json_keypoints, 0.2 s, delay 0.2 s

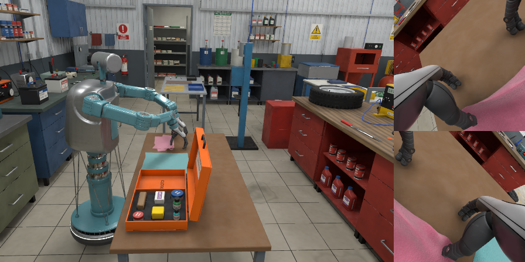R 564 -25 825, -25 0 -97, 97 0 -25, 74, tips 15 4 124, 21 96 125, 4 91 125. L 565 177 826, -25 0 -97, -97 0 25, 74, tips 15 -4 124, 21 -92 125, 4 -93 125. Base. Camera 592 -1813 1580, 5 94 -34, 100 -5 3
{"right": {"points": [594.0, -24.9, 941.6, 518.5, -24.8, 837.1, 609.9, -24.5, 813.7], "thumb": [14.8, 4.1, 124.4], "index": [21.3, 95.8, 124.6], "middle": [3.9, 91.2, 125.5]}, "left": {"points": [595.1, 177.4, 941.7, 519.4, 177.2, 837.4, 610.3, 176.9, 813.7], "thumb": [15.2, -3.8, 124.4], "index": [21.0, -92.3, 125.4], "middle": [4.4, -93.1, 124.9]}, "base": [0.0, 0.0, 0.000]}

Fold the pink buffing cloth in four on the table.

{"right": {"points": [611.5, -24.2, 965.2, 538.2, -24.6, 859.4, 628.8, -23.6, 837.7], "thumb": [14.7, 4.5, 124.4], "index": [21.3, 91.4, 125.3], "middle": [4.0, 91.5, 125.4]}, "left": {"points": [610.9, 176.9, 966.8, 537.8, 177.5, 860.7, 629.2, 176.5, 839.3], "thumb": [15.5, -4.3, 123.7], "index": [21.1, -92.1, 125.6], "middle": [3.9, -91.6, 125.9]}, "base": [0.1, 0.0, 0.000]}
